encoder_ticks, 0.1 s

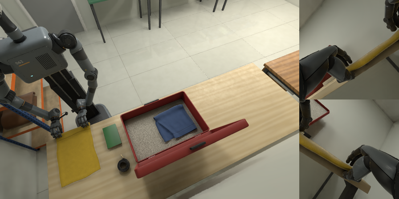R joints -14 29 -59 58 -109 -81 156, 313 -203 12, 81 -13 -57, 56 -10 82, 29, tips 17 23 124, 26 69 125, 6 69 125, -15 69 121. L joints 16 11 -110 45 -72 -91 149, 342 -8 10, 81 -12 -58, -57 9 -82, 30, tips 17 -24 123, 26 -69 125, 6 -71 124, -15 -69 121. Torso joints 849. Base. Camera 1069 229 1172, -46 26 -85, 54 84 -4
1889,2374,1377,2708,803,1131,3828,29,17,23,124,26,69,125,6,69,125,-15,69,121,2233,2170,793,2563,1232,1018,3740,30,17,-24,123,26,-69,125,6,-71,124,-15,-69,121,849,0,0,2048

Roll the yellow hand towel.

1887,2379,1378,2717,805,1133,3824,22,17,28,124,26,65,125,6,65,125,-15,65,121,2235,2174,793,2573,1232,1017,3735,24,17,-27,123,26,-65,125,6,-66,124,-15,-65,121,849,0,0,2048
